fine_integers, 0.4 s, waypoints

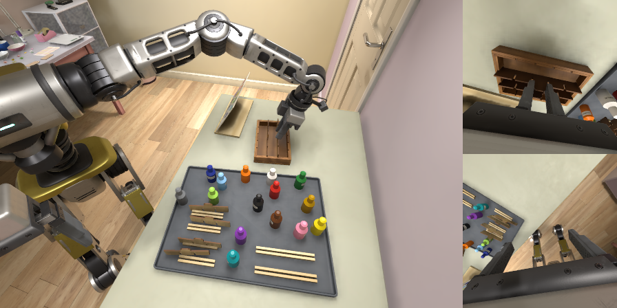R 403 16 267, 0 0 -100, 0 -100 0, 110. L 296 625 59, -22 -21 -95, 69 -72 0, 23. Base. Camera 623 184 560, -54 38 -75, 62 79 -4
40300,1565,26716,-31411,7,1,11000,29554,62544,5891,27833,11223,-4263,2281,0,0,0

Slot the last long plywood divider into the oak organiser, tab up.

40297,1559,26713,-31411,8,3,11000,29542,62540,5071,27844,11215,-4245,0,-2,1,-2
